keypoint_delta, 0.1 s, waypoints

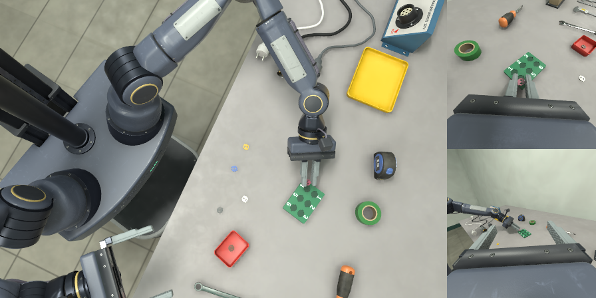R -127 652 -68, 94 7 33, 33 3 -94, 110. L 221 898 113, 5 61 -79, -100 0 -6, 15. Camera 937, -1 98 22, 100 1 0

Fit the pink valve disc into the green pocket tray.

R500500500499500500499500500 L502505494505499500496499499
